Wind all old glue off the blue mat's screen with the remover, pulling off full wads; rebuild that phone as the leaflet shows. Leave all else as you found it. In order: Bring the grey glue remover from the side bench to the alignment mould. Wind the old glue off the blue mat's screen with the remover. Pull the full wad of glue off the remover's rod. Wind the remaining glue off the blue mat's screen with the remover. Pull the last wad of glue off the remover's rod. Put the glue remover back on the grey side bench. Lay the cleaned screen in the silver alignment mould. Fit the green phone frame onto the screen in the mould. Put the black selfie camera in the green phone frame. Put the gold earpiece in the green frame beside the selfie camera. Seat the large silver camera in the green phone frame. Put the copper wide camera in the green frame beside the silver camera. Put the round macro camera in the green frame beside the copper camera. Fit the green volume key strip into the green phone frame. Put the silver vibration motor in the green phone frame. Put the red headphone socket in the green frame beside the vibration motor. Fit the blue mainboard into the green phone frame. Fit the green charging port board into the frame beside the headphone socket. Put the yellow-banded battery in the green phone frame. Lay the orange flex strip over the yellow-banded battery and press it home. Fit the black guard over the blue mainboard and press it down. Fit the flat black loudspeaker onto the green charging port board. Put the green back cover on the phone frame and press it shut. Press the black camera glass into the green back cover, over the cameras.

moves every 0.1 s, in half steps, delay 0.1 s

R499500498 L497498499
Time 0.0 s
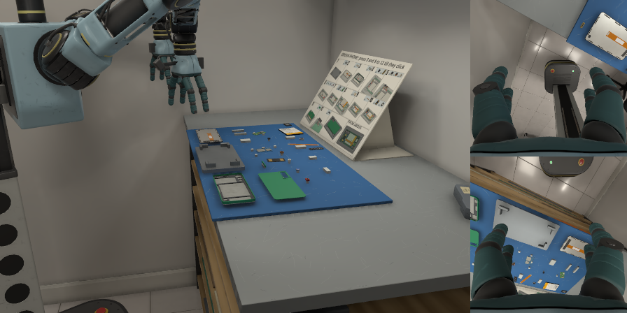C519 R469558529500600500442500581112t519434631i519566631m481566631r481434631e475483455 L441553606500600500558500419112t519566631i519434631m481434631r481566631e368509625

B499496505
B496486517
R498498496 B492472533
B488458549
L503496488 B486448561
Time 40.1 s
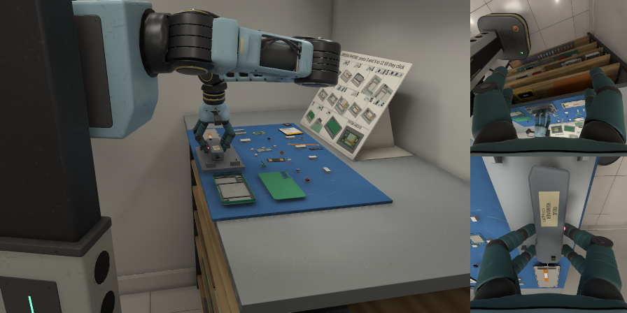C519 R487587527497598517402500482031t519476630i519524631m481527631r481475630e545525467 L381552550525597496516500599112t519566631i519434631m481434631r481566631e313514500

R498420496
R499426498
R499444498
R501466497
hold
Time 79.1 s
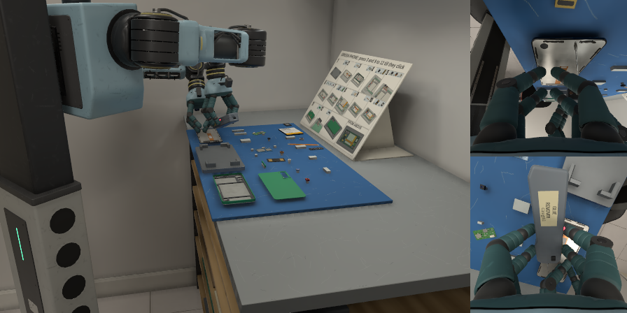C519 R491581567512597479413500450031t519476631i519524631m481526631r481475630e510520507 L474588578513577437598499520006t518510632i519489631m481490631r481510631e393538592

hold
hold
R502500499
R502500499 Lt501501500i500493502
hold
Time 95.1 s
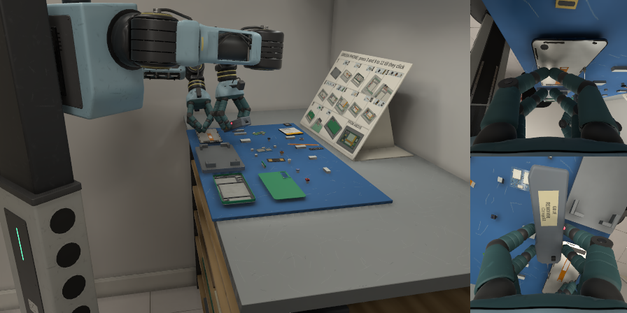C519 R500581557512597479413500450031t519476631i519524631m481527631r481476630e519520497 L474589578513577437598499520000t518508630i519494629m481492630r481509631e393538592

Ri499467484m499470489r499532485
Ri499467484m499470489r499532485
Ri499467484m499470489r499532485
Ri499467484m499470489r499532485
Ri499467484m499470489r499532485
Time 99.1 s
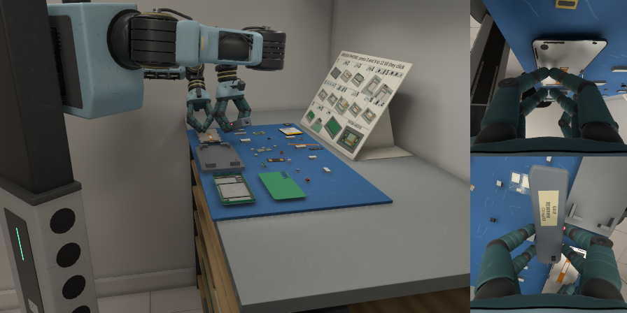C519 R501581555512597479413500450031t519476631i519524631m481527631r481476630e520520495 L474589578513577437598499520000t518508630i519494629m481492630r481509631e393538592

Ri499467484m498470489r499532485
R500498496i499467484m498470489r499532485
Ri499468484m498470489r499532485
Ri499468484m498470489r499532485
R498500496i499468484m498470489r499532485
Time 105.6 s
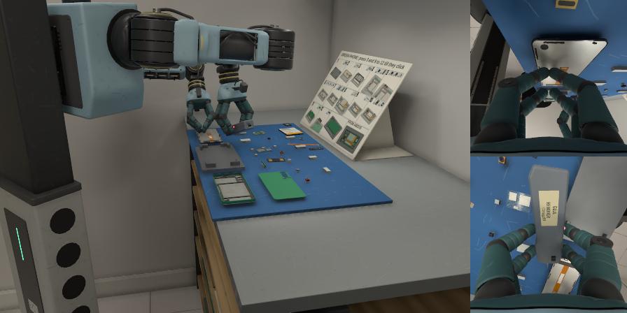C519 R502581547513597479413501450031t519476630i519524631m481527631r481476630e524519489 L474589578513577437598499520000t518508630i519494629m481492630r481509631e393538592

Ri498467484m498470489r498532485
Ri498467484m498470489r498532485
R498500496t501519494i498467484m498470489r498532486
Ri498467484m498470489r498532486
R500500496i498467485m498470489r498532486
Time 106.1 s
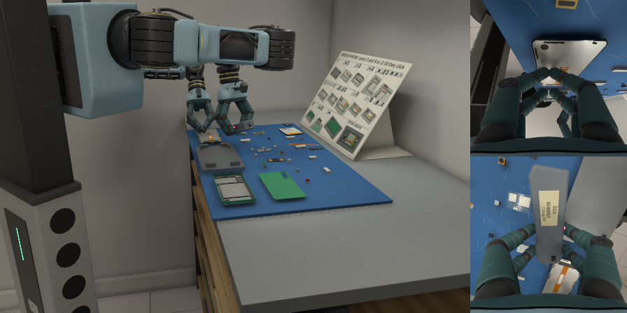C519 R502581547513597479413501450031t519476631i519524631m481527631r481476630e524519488 L474589578513577437598499520000t518508630i519494629m481492630r481509631e393538592

Rt500519494i498468485m498470489r498532486
Ri498468485m498470489r498532486
Ri498467484m498470489r498532486
R498500496i498467484m498470489r498532486
Ri498467484m498470489r498532486
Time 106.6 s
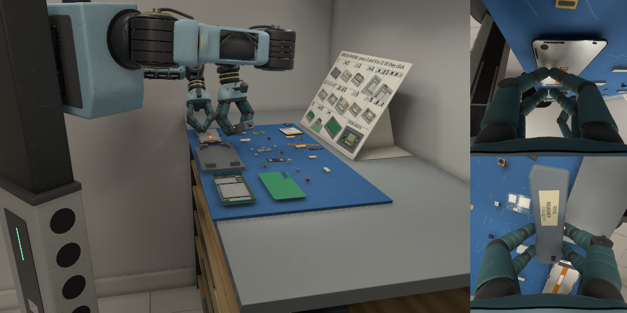C519 R502581546513597479413501450031t519476631i519524631m481527631r481476630e525519488 L474589578513577437598499520000t518508630i519494629m481492630r481509631e393538592

R500500496i498467484m498470489r498532486
Ri498467484m498470489r498532486
R500500496i498467484m498470489r498532486
Ri498467484m498470489r498532486
Ri498467484m498470489r498532486
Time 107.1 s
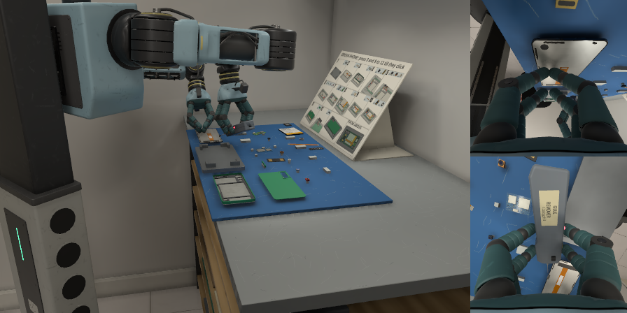C519 R503581546513597479413501450031t519476631i519524631m481527631r481476630e525519487 L474589578513577437598499520000t518508630i519494629m481492630r481509631e393538592

R501500497i499467484m498470489r498532486
Ri499467484m498470489r499532486
R500500496i499467484m498470489r499532486
Ri499467484m498470489r499532486
Ri499467484m498470489r499532486
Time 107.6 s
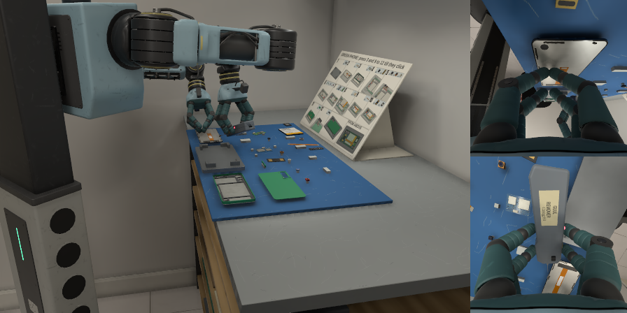C519 R503581545513597479413501450031t519476631i519524631m481527631r481476630e525519487 L474589578513577437598499520000t518508630i519494629m481492630r481509631e393538592

R498500496i499467484m498470489r499532486
R500500496i499467484m499470489r499532486
Ri499467484m499470489r499532486
Ri499467484m499470489r499532486
Ri499467484m499470489r499532486
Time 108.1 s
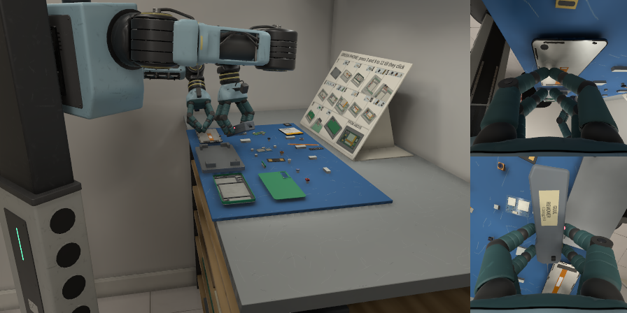C519 R503581545513597479413501450031t519476631i519524631m481527631r481476630e525519486 L474589578513577437598499520000t518508630i519494629m481492630r481509631e393538592

R498500496i499467484m499470489r499532486
Ri499467484m499470489r499532486
R500500496i499467484m499470489r499532486
Ri499467484m499470489r499532486
Ri499467484m499470489r499532486
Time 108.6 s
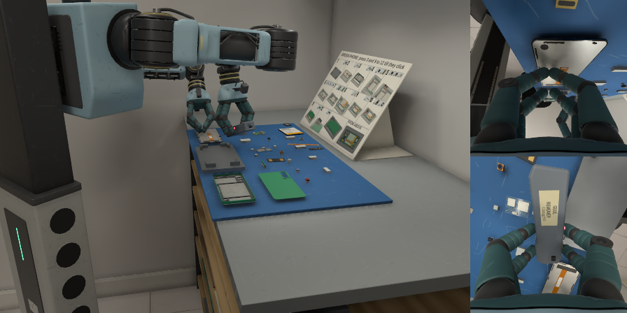C519 R503581544513597479413501450031t519476631i519524631m481527631r481476630e525519486 L474589578513577437598499520000t518508630i519494629m481492630r481509631e393538592

Ri499467484m499470489r499532486
R498500496i499467484m499470489r499532486
R500500496i499467484m499470489r499532486
Ri499467484m499470489r499532486
R500500496i499467484m499470489r499531486
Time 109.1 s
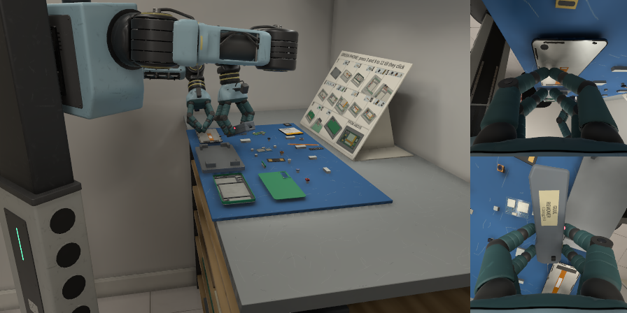C519 R503581544513597479413501450031t519476631i519524631m481527631r481476630e526519486 L474589578513577437598499520000t518508630i519494629m481492630r481509631e393538592

Ri499467484m499470489r499531486
hold
R500498496
R499494494
R500490491
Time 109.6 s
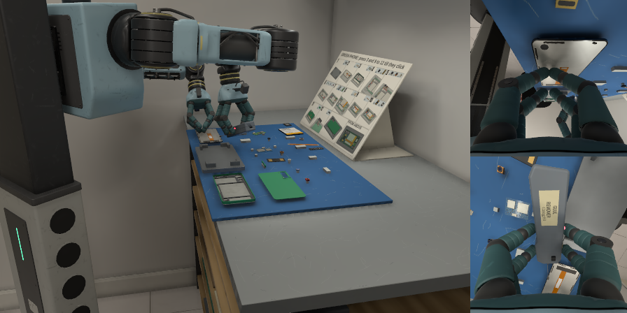C519 R503581544513597479413501450031t519476631i519524631m481527631r481476630e526519485 L474589578513577437598499520000t518508630i519494629m481492630r481509631e393538592

R502488486
R502490481
R503496479
R502502477
R504508480
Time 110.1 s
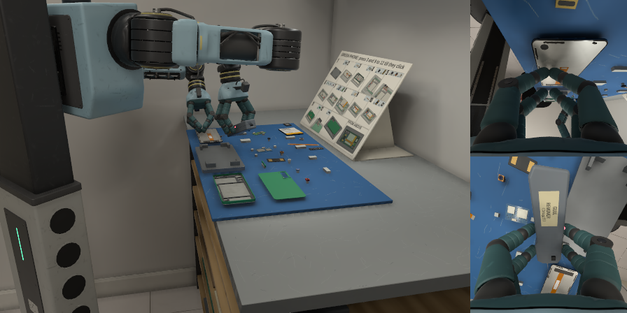C519 R503579540513597479413501450031t519476631i519524631m481527631r481476630e527519483 L474589578513577437598499520000t518508630i519494629m481492630r481509631e393538592

R502510486
hold
R501504497
hold
hold
